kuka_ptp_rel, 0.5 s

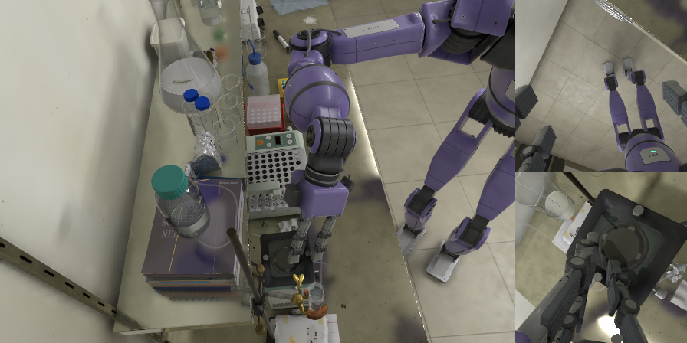R joints 91 68 -48 98 -110 75 -101, 728 -177 1071, 52 15 -84, -38 -84 -38, 16. L joints 155 72 -90 101 129 -102 64, 476 110 1303, 0 0 -100, 0 -100 0, 128. Torso joints 436. Camera 961 14 1787, -36 -45 -82, -67 74 -11

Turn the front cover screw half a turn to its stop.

R: PTP_REL {A1 -2.38, A2 0.09, A3 3.32, A4 -9.19, A5 17.59, A6 -4.64, A7 -45.26}
R: GRIP(16.0)
